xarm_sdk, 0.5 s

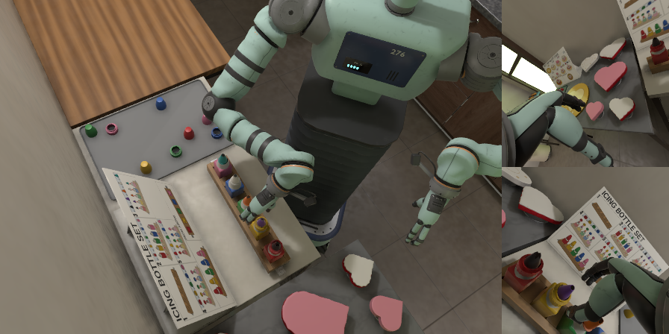R 448 -159 145, 0 0 -100, 75 -66 1, 48, tips 12 9 104, 18 69 105, 4 70 105. L 375 211 244, 0 0 -100, -100 0 0, 81, tips 13 10 103, 18 -89 104, 3 -90 105. Base. Camera 800 -135 1137, -44 -8 -90, -31 95 7
right.set_servo_cartesian([448.3, -158.9, 145.2, 179.7, 0.0, 48.5])
right.set_gripper_position(510)
right.move_thumb(12.1, 8.5, 104.1)
right.move_index(17.9, 69.2, 105.0)
right.move_middle(3.8, 69.7, 105.3)
left.set_servo_cartesian([374.5, 211.0, 244.4, 179.8, -0.1, -90.0])
left.set_gripper_position(850)
left.move_thumb(12.7, 10.3, 103.3)
left.move_index(17.8, -89.1, 104.3)
left.move_middle(3.4, -89.6, 105.2)
base.move(0.0, 0.0, 0.0)

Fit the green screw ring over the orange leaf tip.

right.set_servo_cartesian([399.0, -257.6, 164.1, 180.3, 0.1, 65.5])
right.set_gripper_position(514)
right.move_thumb(12.3, 8.6, 104.1)
right.move_middle(3.8, 69.8, 105.3)
left.set_servo_cartesian([374.2, 209.4, 244.8, 179.9, 0.0, -89.9])
